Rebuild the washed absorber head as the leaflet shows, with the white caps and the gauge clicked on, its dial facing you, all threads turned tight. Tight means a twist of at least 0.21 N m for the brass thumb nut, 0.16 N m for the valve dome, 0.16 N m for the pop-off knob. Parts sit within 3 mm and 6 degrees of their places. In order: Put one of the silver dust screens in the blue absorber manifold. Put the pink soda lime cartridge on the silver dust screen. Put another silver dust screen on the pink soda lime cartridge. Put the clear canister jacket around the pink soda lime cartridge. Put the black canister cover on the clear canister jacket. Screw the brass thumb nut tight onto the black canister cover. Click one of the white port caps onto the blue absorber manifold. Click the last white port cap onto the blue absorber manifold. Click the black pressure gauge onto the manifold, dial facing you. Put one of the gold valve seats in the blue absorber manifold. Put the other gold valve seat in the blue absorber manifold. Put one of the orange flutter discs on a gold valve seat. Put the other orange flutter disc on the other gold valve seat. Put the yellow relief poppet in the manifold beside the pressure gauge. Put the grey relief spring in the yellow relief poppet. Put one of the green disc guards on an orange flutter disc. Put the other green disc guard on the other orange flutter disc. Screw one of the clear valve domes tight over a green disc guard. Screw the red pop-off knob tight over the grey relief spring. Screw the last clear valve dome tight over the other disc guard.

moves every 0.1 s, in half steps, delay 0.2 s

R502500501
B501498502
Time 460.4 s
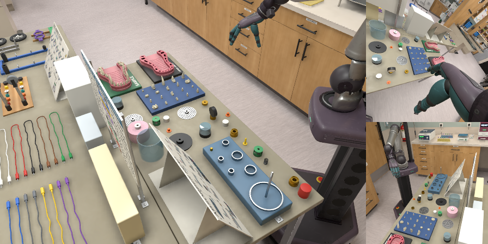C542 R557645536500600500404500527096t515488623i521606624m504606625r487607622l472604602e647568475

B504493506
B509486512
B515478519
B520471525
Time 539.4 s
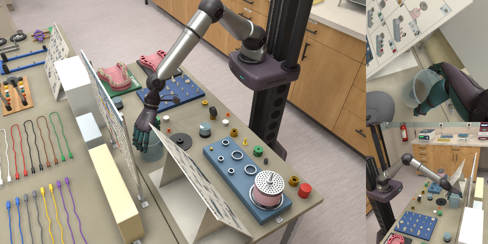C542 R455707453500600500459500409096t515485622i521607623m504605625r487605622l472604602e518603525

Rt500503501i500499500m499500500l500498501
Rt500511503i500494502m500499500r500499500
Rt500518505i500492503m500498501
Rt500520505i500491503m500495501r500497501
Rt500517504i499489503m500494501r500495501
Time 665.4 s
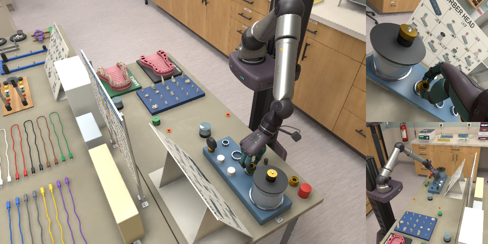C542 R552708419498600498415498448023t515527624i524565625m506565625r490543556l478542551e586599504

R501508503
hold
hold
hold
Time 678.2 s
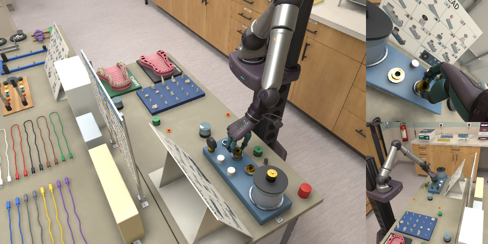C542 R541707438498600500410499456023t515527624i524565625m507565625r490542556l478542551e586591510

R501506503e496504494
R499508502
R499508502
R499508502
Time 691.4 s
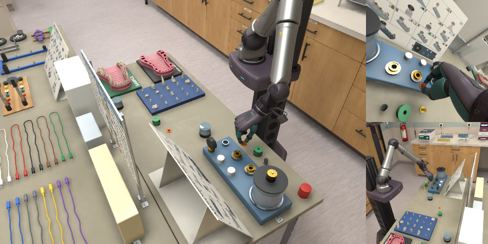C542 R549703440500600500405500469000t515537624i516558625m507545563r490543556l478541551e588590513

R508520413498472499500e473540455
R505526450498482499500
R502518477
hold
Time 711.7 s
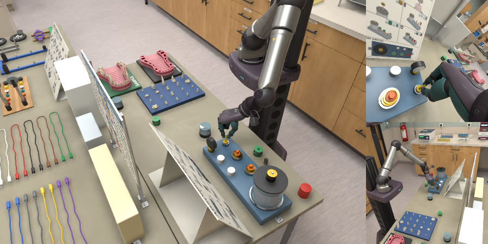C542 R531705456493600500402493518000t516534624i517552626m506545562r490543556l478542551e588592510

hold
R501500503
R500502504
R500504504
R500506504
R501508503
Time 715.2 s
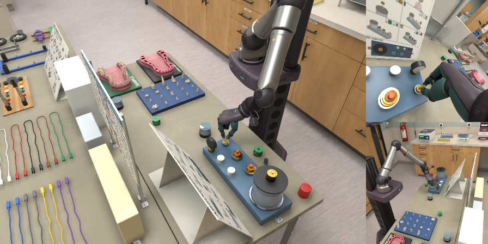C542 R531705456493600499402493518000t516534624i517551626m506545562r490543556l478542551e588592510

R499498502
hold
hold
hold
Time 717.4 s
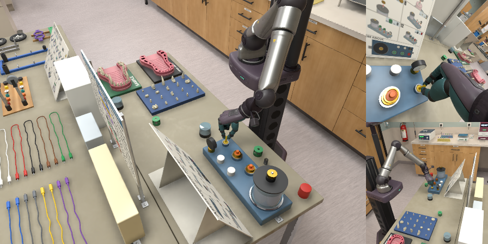C542 R531707457493600499402493518000t515534624i517552626m506545562r490543556l478542551e589593510

hold
R498498499e490498498
R502498501e492498499
R502502501e494500498
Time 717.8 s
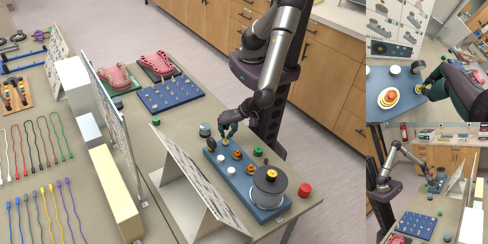C542 R530707457493600500402493518000t515534624i517552626m506545562r490543556l478542551e588593510

R502504501e500504496
hold
R502502501
R501500503
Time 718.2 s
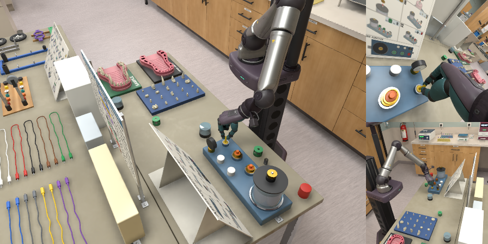C542 R531707456493600500402493518000t515534624i517552626m506545562r490543556l478542551e587593509

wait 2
R501502503
R501504503
R501508503
R499508502
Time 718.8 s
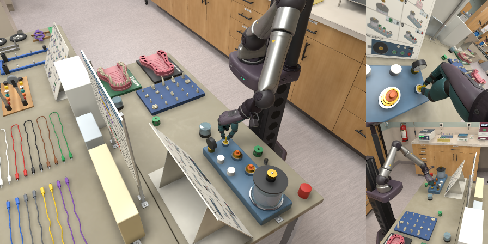C542 R531708456493600499402493519000t515534624i517552626m506545562r490543556l478542551e588593509

R499508502
R499508502
hold
hold
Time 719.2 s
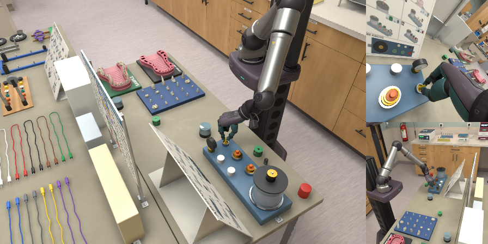C542 R531709456493600499402493518000t515534624i517552626m506545562r490543556l478542551e588594508

hold
Rt501509498i501492497
R501498503t500503499i500497499
Rt500499500i500501500
R501494503t500497500i500503500
R502478501500498500500t500495500i499505500
R507460498501496498500t500483500i498522499m500499505r500499502l500499504
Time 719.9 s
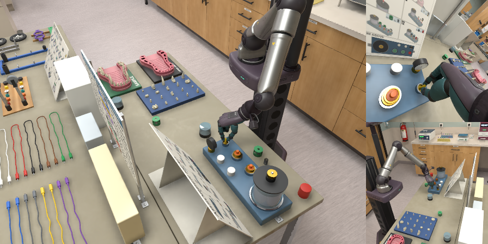C542 R531710456493600499402493518001t515533624i516553626m506545562r490543556l478542551e588594508

R531452486501488498500t500482500i499523499m500499504r500498506l500499503
R562454473501478496500t500490500i500517499m500499507r500499504l501498506
R591468459501468496500i500506500m500500506l501499503
R606480449502464494500m500500506r500500502l500500503
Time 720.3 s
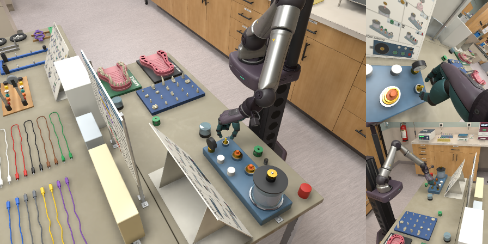C542 R533704455493600500401494515028t515516624i515574625m506544567r490541560l478540554e588590512

R611490447502460494500l500500502
R611498447502460494500m500500502r500500502l501499502
R610508449500458494500r500500502l501500501
R608522450500460496500r500500502l501500501
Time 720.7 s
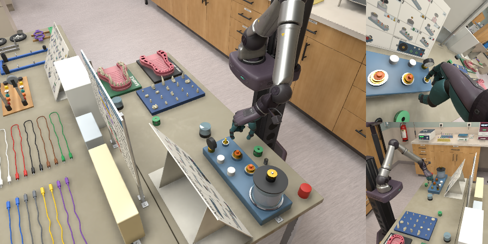C542 R552701446497600500400497492030t515516624i515577625m506544574r490541563l478539558e592589515

R594544457500462496500r500500502l500500501
R573564466500466496500
R547572480500474496500r500499501
R523564490499482497500
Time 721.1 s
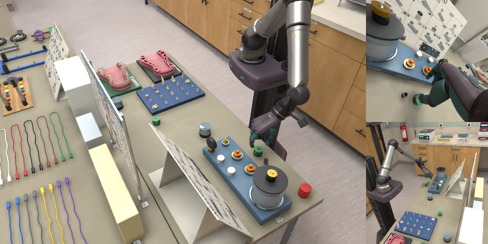C542 R567705439499600500404499473030t515516624i515577625m506544574r490541565l479539559e597593512

R508542497
R502520501
hold
hold
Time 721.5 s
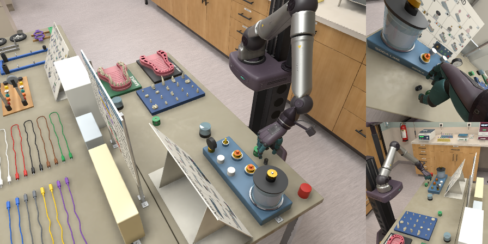C542 R571715437500600500407500463030t515516624i515577625m506544574r490540566l479539560e599597509

hold
R499510504t500505500i500495500
R499520504
R499530504t500505500i500495500
R499532502t500504500i500495500
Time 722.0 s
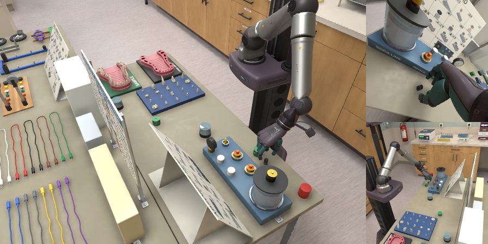C542 R571716437500600500407500463026t515518624i515575625m506544574r490540566l479539560e599598508

R500526500t500504500i500495500
R500516500t500504500i500495500
Rt500504500i500495500
Rt500504500i500495500
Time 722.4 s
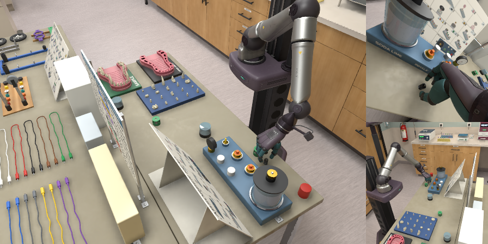C542 R571721437500600500407500463017t515524624i515568625m507544574r490540566l479539560e601601506

Rt500504500i500495500
Rt499504500i500495500
Rt500505500i501495500
Rt500504500i501495500
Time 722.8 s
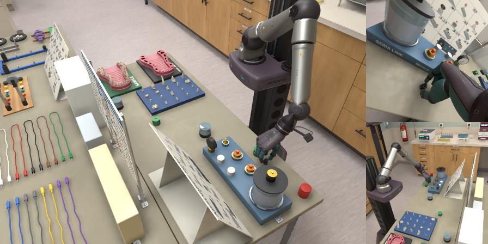C542 R571722437500600500407500463010t515528624i515563625m507544574r490540566l479539560e601601506

Rt500505500i500495500
Rt500502499i500497499
Rt501507498i501493497m500500499r500500499l500500499
Rt501511497i502490496m500500497r500500497l501500497
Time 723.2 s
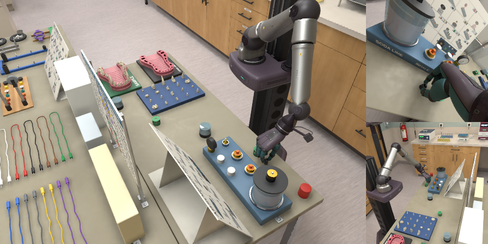C542 R571722437500600500407500463005t515532625i516559626m507544574r490540566l479539560e601601506

R501496503t501512496i502490496
R501490503i502489496m500500497r500500497l501501497
R501482503m500500497r500500497
R499476502m500500497l500500498
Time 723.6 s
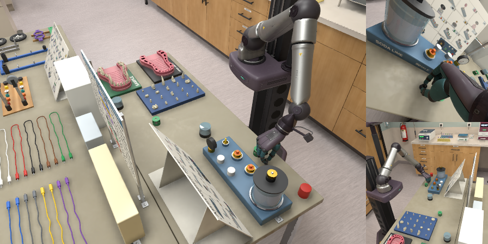C542 R571721437500600500407500463003t515533624i516558625m507544571r490540563l479539557e601601506

R499474502503500499500m500500497r500500497l500500498
R499474502
R499480502m500500497r500501497l500501498
R499488502500500500500
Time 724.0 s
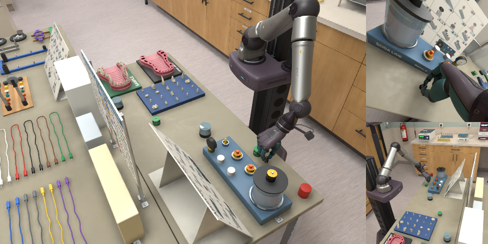C542 R571718437500600500407500463003t515533624i516558625m507544568r490540560l479540554e599599508

Rm500500497r500501498l500501498
hold
hold
R489482506500502500500m500501499r500501499l500501499
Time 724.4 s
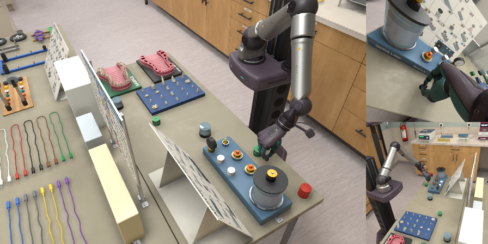C542 R571716437500600501407501463003t515533624i516558625m507544564r490541557l478541552e599598508

R475466514500506500500
R449450525500510500500
R427446538500512500500r499501500
R406446547500514500500
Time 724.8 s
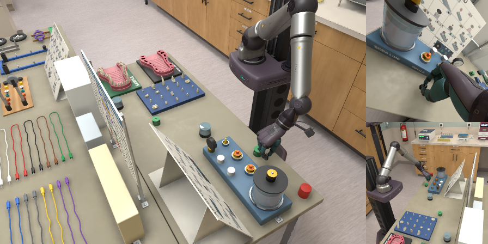C542 R568712438500600501406500466004t515533624i516558625m507545563r490542556l478542551e597595510

R393450553500516500500
R386454556499518502500
R384456555499518502500
R388462555499516502500
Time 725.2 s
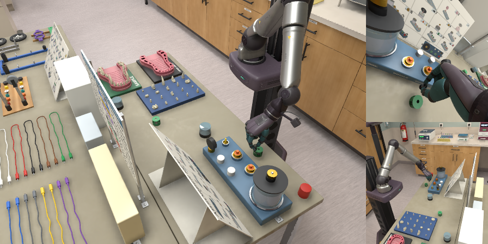C542 R552704446500600500404500474004t515533624i516558625m507545563r490543556l478542551e590588516

R396472552500514500500
R419492541500510500500
R446510528500508500500
R472516517
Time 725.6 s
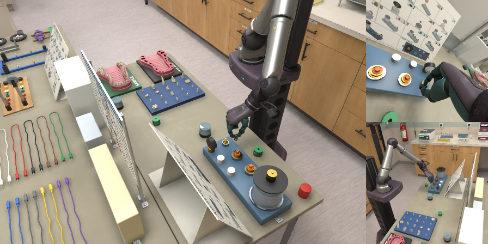C542 R535699454500600500402500482004t515533624i516558625m507545563r490543556l478542551e584584519

hold
hold
hold
hold
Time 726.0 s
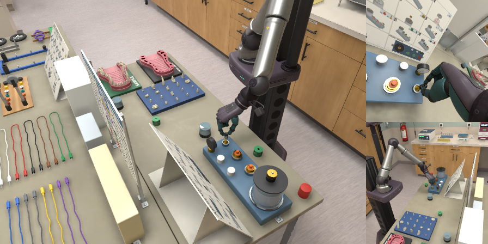C542 R531701456500600500401500484004t515533624i516558625m507545563r490543556l478542551e583585518

hold
R502500501
R502502501
R502504501
R499506502
R499506502
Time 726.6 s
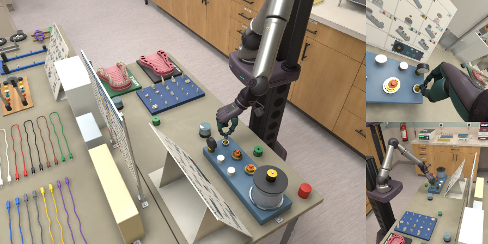C542 R531702456500600500401500484004t515533624i516558625m507545563r490543556l478542551e583585518

R499508502
R501508503
R501508503
hold
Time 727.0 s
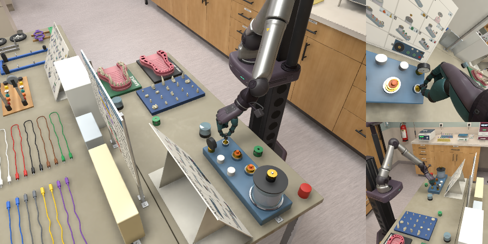C542 R531703456500600500401500484004t515533624i516558625m507545563r490543556l478542551e583586517

hold
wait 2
R499508502
R499518502
R499526502
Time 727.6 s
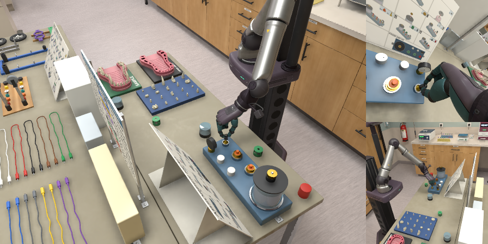C542 R531704456500600500401500484004t515533624i516558625m507545563r490543556l478542551e584586516

R501530503
R501528503
R501524503
R501516503
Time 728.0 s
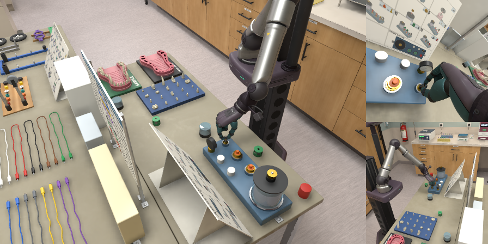C542 R531709456500600500401500484004t515533624i516558625m507545563r490543556l478542551e585589513

hold
hold
hold
R499498502t501508498i501492497
